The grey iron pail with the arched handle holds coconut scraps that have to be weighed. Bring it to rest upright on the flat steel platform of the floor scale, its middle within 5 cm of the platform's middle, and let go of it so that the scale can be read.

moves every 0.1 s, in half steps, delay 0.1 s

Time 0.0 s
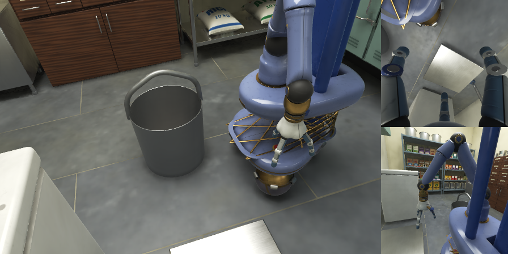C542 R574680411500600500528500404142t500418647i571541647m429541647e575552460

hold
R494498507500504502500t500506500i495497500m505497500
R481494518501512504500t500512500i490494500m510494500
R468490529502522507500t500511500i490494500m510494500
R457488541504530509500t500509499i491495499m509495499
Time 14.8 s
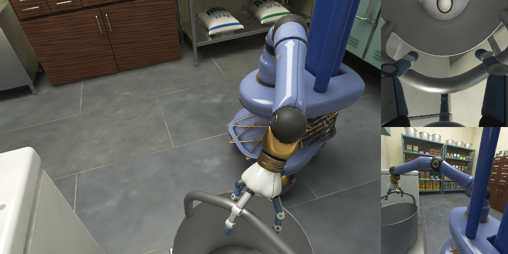C542 R525651332462585463530473409129t500433647i566538647m437537647e567581433

R538424540t500493500
R540420547t500496500
R544420556
R542428564
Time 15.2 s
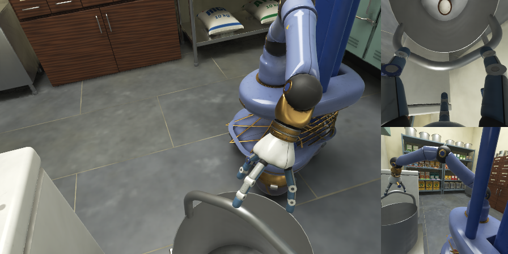C542 R533635341462584462531473409142t500419647i571541647m429541647e572567443

R537446560
R529462552
R517482531
R505494512
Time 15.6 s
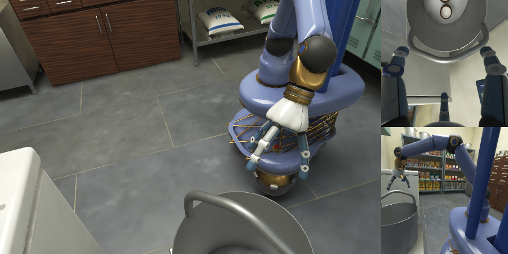C542 R541623353462584462531473409142t500418647i571541647m429541646e577555456

hold
hold
hold
hold
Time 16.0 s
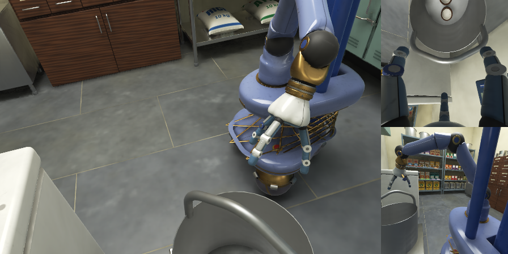C542 R542622355462585463530473409142t500418647i571541647m429541646e577554457

hold
hold
hold
hold
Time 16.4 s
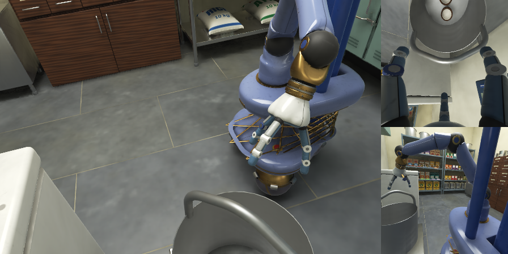C542 R542622355462585463530474408142t500418647i571541647m429541646e577554457

hold
hold
hold
hold
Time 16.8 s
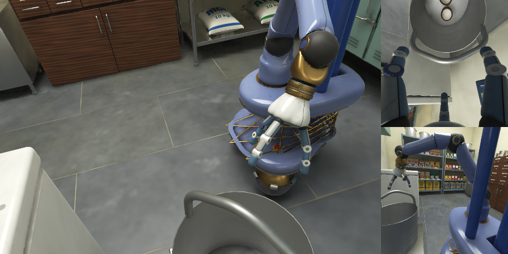C542 R542622355462585463530474408142t500418647i571541647m429541646e577554457

done
